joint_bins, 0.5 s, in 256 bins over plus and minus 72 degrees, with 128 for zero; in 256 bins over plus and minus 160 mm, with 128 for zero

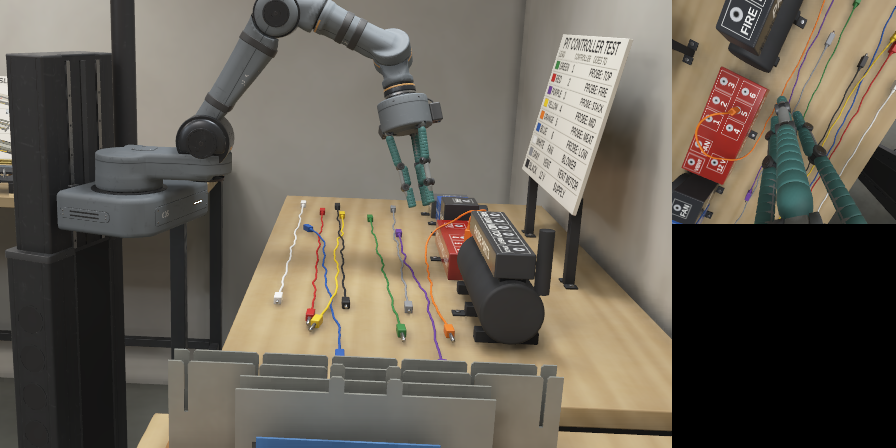R joints -19 -1 22 93 -40 63 17, 649 110 1017, 32 -22 -92, -7 -98 21, 28. Torso joints 725. Base. Camera 1033 -1457 1347, -33 92 -23, 94 34 3

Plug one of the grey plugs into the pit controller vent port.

129 126 135 119 111 148 96 55 128 128 128 128
